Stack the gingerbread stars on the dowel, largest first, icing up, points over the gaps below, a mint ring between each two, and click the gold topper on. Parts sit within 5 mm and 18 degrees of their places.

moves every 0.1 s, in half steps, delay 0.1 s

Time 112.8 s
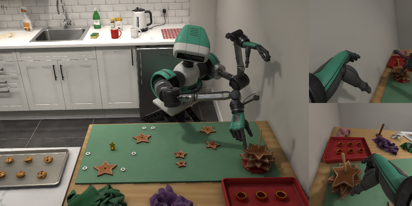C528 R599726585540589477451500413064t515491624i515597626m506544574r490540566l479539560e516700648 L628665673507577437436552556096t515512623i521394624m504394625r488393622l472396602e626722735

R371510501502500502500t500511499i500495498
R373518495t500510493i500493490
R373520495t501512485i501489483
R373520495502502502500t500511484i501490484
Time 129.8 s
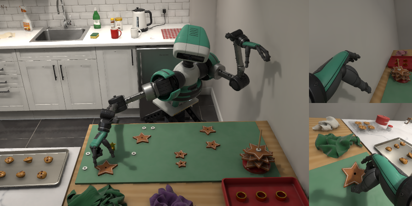C528 R430748584528591468424500435062t515495624i515600625m506543574r490540566l478539560e438734696 L628665673507577437436553556096t515512623i521394624m504394625r488393622l472396602e626722735

Ri500504499
hold
hold
hold
R498508498
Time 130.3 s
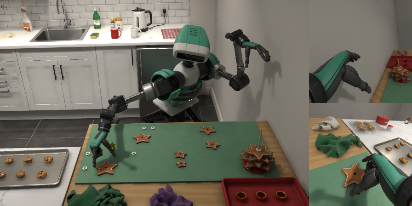C528 R430748584528591468424500435072t515488623i515606624m506543574r490540566l478539560e438734696 L628665673507577437436553556096t515512623i521394624m504394625r488393622l472396602e626722735

R496518496
R496530496
R496534496e502514504
R498528498
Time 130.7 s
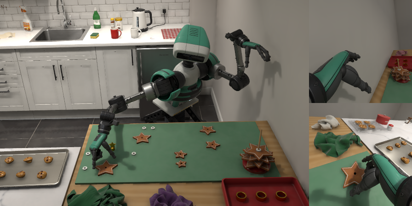C528 R429752583528591468424500435072t515488623i515606624m506543574r490540566l478539560e438735696 L628665673507577437436553556096t515512623i521394624m504394625r488393622l472396602e626722735

R498518500
hold
hold
hold
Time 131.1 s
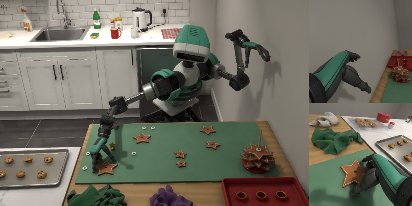C528 R429756583528591468424500435072t515488623i515606624m506543574r490540566l478539560e438737697 L628665673507577437436553556096t515512623i521394624m504394625r488393622l472396602e626722735

hold
hold
R500502500
R500506500
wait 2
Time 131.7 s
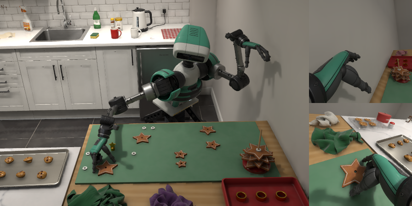C528 R429757583528591468424500435072t515487623i515606624m506543574r490540566l478539560e438737697 L628665673507577437436553556096t515512623i521394624m504394625r488393622l472396602e626722735

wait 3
R500502500t499500500
hold
Rt499501500
hold
Ri501499500
hold
Rt499503501i500497501
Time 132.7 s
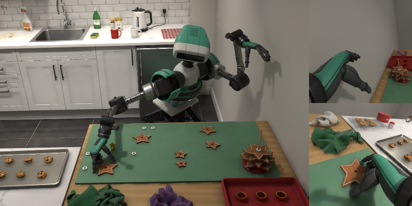C528 R429757583528591468424500435072t516487623i516606624m506543574r490540566l478539560e438737697 L628665673507577437436553556096t515512623i521394624m504394625r488393622l472396602e626722735

Rt499512502i499488502
Rt499518502i499483502
Ri499484501
Rt499514500i500486500
R498506498t499513500i500487500
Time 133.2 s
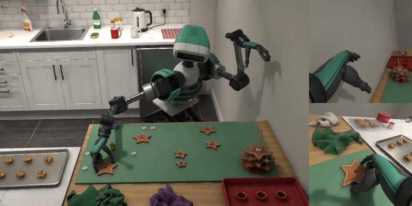C528 R429756583528591468424500435055t516498624i515593625m506543574r490540566l478539560e438737697 L628665673507577436436553556096t515512623i521394624m504394625r488393622l472396602e626722735

Rt499514500i500486500
Rt499515500i500487500
Rt498503500i499495500
Rt498508500i500493500m500500499r500500499l501500499
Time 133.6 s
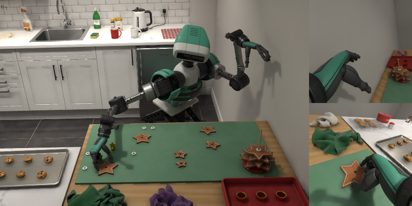C528 R429756583528590468424500435041t516507624i515583625m506543574r490540566l478539560e438737697 L628665673507577437436553556096t515512623i521394624m504394625r488393622l472396602e626722735

Rt499514499i501487499m500500497r500500497l501500497
Rt500519499i502482498
Rm500500497r500500497l501500497
Rt499520498i501482498m500500497r500500497l501501497
Rm500500497
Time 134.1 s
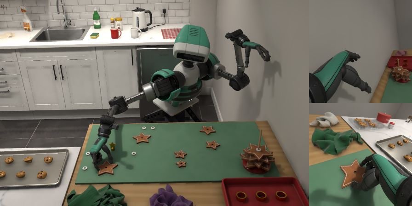C528 R429756583528590468424500435040t517508624i516582625m506544570r490540562l479539556e438737697 L628665673507577436436553556096t515512623i521394624m504394625r488393622l472396602e626722735

Rm500500497r500500497l500500498
Rm500500497l500500498
Rt500519498m500500497r500501497l500500498
hold
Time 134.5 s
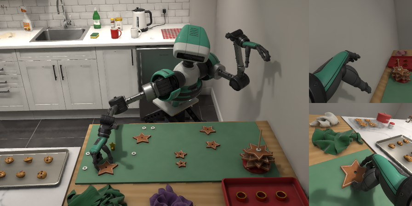C528 R429756583528590468424500435040t517508624i515582625m506544566r490540559l479540553e438737697 L628665673507577437436553556096t515512623i521394624m504394625r488393622l472396602e626722735

Rm500500497r500501498l500501499
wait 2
Rm500501499r499501499l500501499
R500498500
R504484500
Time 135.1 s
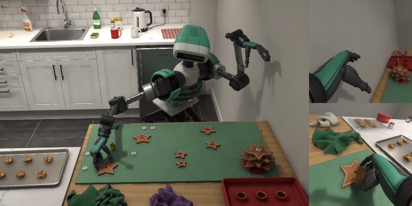C528 R429756583528590468424500435040t517508624i515582625m506544563r490541557l478541551e438737697 L628665673507577437436553556096t515512623i521394624m504394625r488393622l472396602e626722735

R524468497500496500500r500502499
R550456496500492500500
R582452493498486500500
R608452490498482500500e507490473
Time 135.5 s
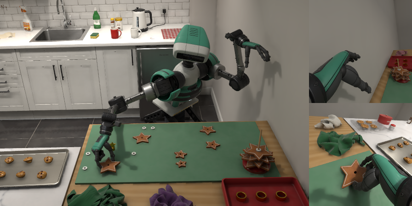C528 R434751583529591469426500433040t516509624i515582625m506545562r490543556l478542551e438735695 L628665673507577437436553556096t515512623i521394624m504394625r488393622l472396602e626722735

R619452488500480500500e510490467
R621450488500480498500
R622452490500478498500
R624450490500478500500
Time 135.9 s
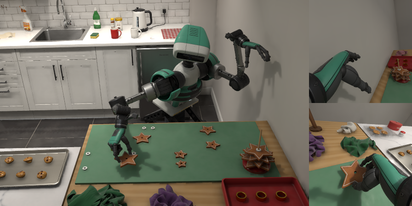C528 R458741581532590472436500423040t516509624i515582625m506545562r490543556l478542551e440732689 L628665673507577437436552556096t515512623i521394624m504394625r488393622l472396602e626722735

R624450490502478500500
R623450488500478498500
R621452488500480498500
R622452490500480500500
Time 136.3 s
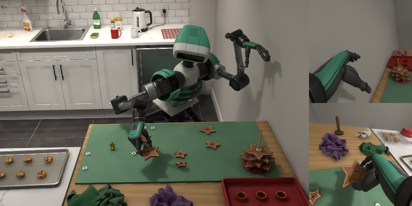C528 R484730579537590478449500414040t516509624i515582625m506545562r490543556l478542551e444726679 L628665673507577437436553556096t515512623i521394624m504394625r488393622l472396602e626722735

R622450490500478500500
R624450490500478498500
R624450490500480498500
R621450488500480498500
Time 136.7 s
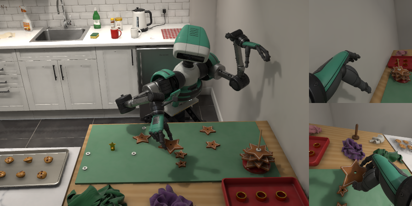C528 R510720577540590484463500407040t516509624i515582625m506545562r490543556l478542551e454718667 L628665673507577437436553556096t515512623i521394624m504394625r488393622l472396602e626722735

R621450488498480500500e569454454
R622452490498480500500e572452457
R624450490498478498500e580450461
R624456490500478498500e588454464
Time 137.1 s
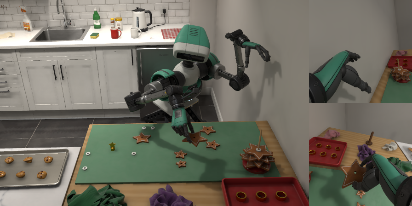C528 R536710575542590490477500403040t516509624i515582625m506545562r490543556l478542551e468708656 L628665673507577437436553556096t515512623i521394624m504394625r488393622l472396602e626722735

R626460490500480498500e593454471
R628466489498480498500
R628474489498480498500
R630484489498480500500
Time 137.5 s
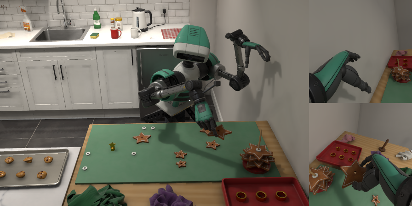C528 R563701573543590497493501400040t516509624i515582625m506545562r490543556l478542551e488698650 L628665673507577437436553556096t515512623i521394624m504394625r488393622l472396602e626722735

R625494488498480500500
R617500488498482498500
R592502491498486498500
R560502493498492498500
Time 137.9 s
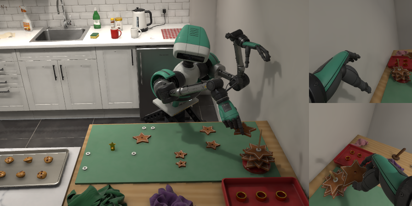C528 R590699571543590504507500400040t516509624i515582625m506545562r490543556l478542551e514693650 L628665673507577437436553556096t515512623i521394624m504394625r488393622l472396602e626722735

R530500495500496500500
R510500497500498500500
hold
hold
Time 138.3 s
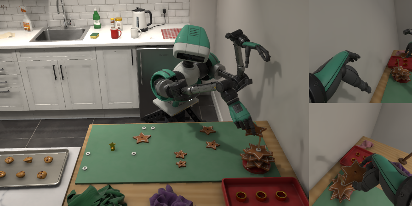C528 R599700570543590506512500401040t516509624i515582625m506545562r490543556l478542551e527692653 L628665673507577437436553556096t515512623i521394624m504394625r488393622l472396602e626722735

hold
hold
R500498502
R509500507
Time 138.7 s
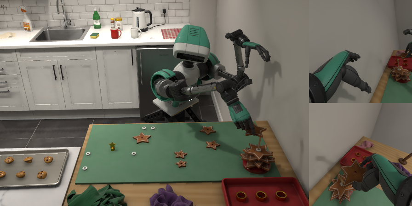C528 R598700570543590505512500401040t516509624i515582625m506545562r490543556l478542551e526692653 L628665673507577437436552556096t515512623i521394624m504394625r488393622l472396602e626722735

R520502516
R539504526500500498500
R550504532
R546502531
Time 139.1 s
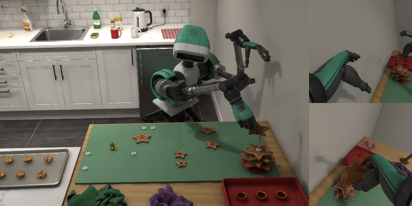C528 R604701574544590505512500401040t516509624i515582625m506545562r490543556l478542551e526693653 L628665673507577437436553556096t515512623i521394624m504394625r488393622l472396602e626722735

R531500521t502519499
R513502509
R504504504
R500506500e492498499
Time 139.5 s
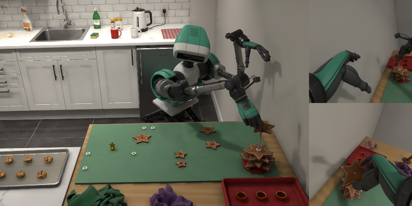C528 R610701578544590505512500401040t517509625i515582625m506545562r490543556l478542551e529693654 L628665673507577437436552556096t515512623i521394624m504394625r488393622l472396602e626722735

R498510500e486500498
R498512502
R498522500500500500500
R502512498
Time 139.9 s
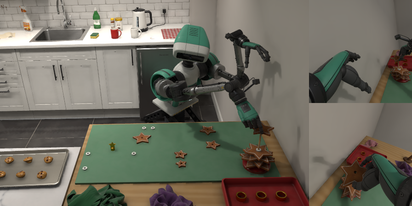C528 R610704578544590505512500401040t517509625i515582625m506545562r490543556l478542551e527694653 L628665673507577437436552556096t515512623i521394624m504394625r488393622l472396602e626723735

R498512500
R498506502
hold
hold
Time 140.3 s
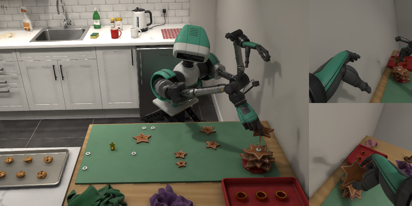C528 R610706578544590505512500401040t517509625i515582625m506545562r490543556l478542551e525695651 L628665673507577437436553556096t515512623i521394624m504394625r488393622l472396602e626722735

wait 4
R500498502t500519498
R500496502
hold
hold
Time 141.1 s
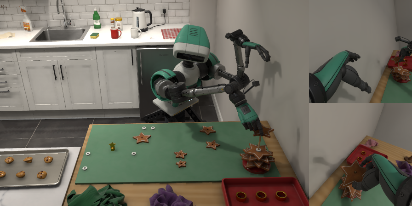C528 R610706578544590505512500401040t516509625i515582625m506545562r490543556l478542551e525695652 L628665673507577437436552556096t515512623i521394624m504394625r488393622l472396602e626722735

hold
R500510500
R500524500
R500544500
R498560500
